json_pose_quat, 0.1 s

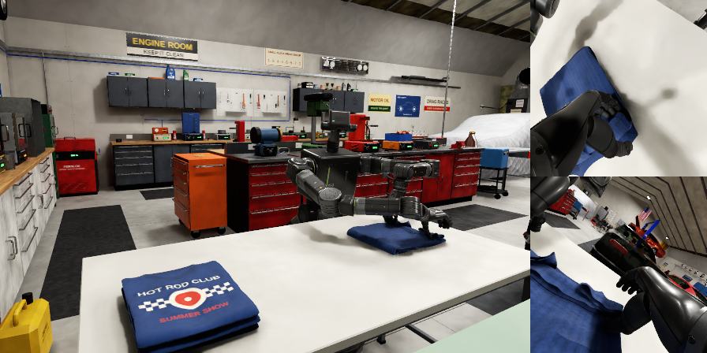R 602 113 851, 0 47 -88, -1 88 47, 63, tips 15 8 124, 21 86 125, 4 86 125, -13 86 122, -28 88 109. L 393 113 849, 0 40 -91, -1 91 40, 62, tips 15 -8 124, 21 -86 125, 4 -85 125, -13 -86 122, -27 -88 109. Base. Camera 1445 -1106 1287, -88 45 -16, 45 89 1
{"right": {"position": [0.602, 0.113, 0.851], "rotation": [0.002, 0.003, -0.970, -0.244], "gripper": 0.063, "thumb": [0.015, 0.008, 0.124], "index": [0.021, 0.086, 0.125], "middle": [0.004, 0.086, 0.125], "ring": [-0.013, 0.086, 0.122], "little": [-0.028, 0.088, 0.109]}, "left": {"position": [0.393, 0.113, 0.849], "rotation": [0.001, 0.004, -0.978, -0.206], "gripper": 0.062, "thumb": [0.015, -0.008, 0.124], "index": [0.021, -0.086, 0.125], "middle": [0.004, -0.085, 0.125], "ring": [-0.013, -0.086, 0.122], "little": [-0.027, -0.088, 0.109]}, "base": [0.000, 0.000, 0.000]}

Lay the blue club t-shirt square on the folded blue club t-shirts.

{"right": {"position": [0.602, 0.127, 0.851], "rotation": [0.001, 0.003, -0.970, -0.245], "thumb": [0.015, 0.007, 0.125], "middle": [0.003, 0.086, 0.126], "ring": [-0.012, 0.086, 0.122]}, "left": {"position": [0.393, 0.126, 0.850], "rotation": [0.000, 0.003, -0.978, -0.207], "ring": [-0.013, -0.086, 0.121], "little": [-0.027, -0.087, 0.109]}}
